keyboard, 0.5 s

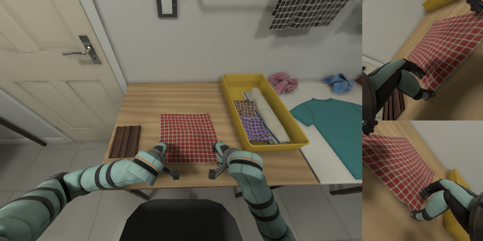R 145 515 199, 1 100 0, -7 0 100, 42, tips 13 12 104, 18 66 105, 3 66 105. L -72 517 199, 0 100 0, -7 0 -100, 41, tips 12 -13 105, 17 -66 106, 3 -67 105. Base. Head 0 46. Camera 551, 0 80 59, 100 0 0

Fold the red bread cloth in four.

R> d1 f5 s1 L> f4 w1
